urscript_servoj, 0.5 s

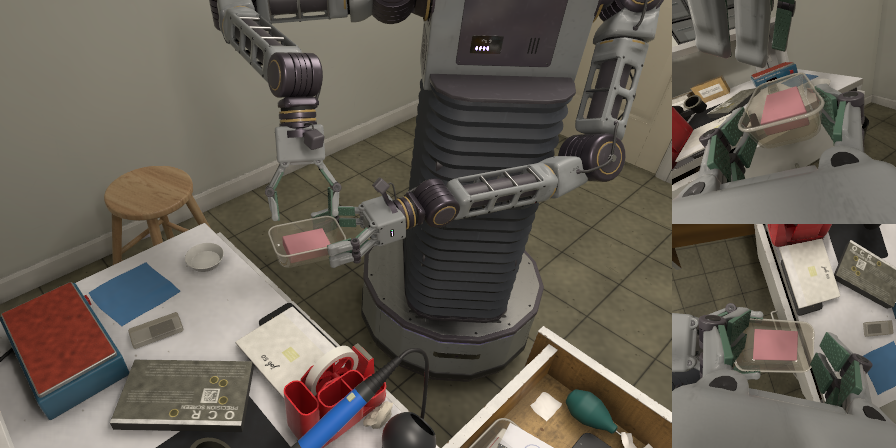R joints 42 87 -45 120 -105 63 23, 553 -402 152, 47 9 -88, 21 -98 1, 88. L joints 34 -5 -66 75 -143 10 -8, 531 -366 71, 41 -91 -11, -91 -41 0, 84. Torso joints 267. Camera 1258 -293 707, -77 -6 -64, -8 100 0
servoj([0.7363, 1.5125, -0.7775, 2.0923, -1.8247, 1.0944, 0.3999]) # right
rq_move(54) # right
servoj([0.5937, -0.0809, -1.1496, 1.3059, -2.5001, 0.1685, -0.1357]) # left
rq_move(64) # left
set_torso([0.267])

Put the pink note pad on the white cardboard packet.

servoj([0.7259, 1.5164, -0.7752, 2.0440, -1.6760, 1.0568, 0.1105]) # right
servoj([0.5930, -0.0806, -1.1492, 1.3068, -2.5004, 0.1676, -0.1359]) # left
rq_move(72) # left
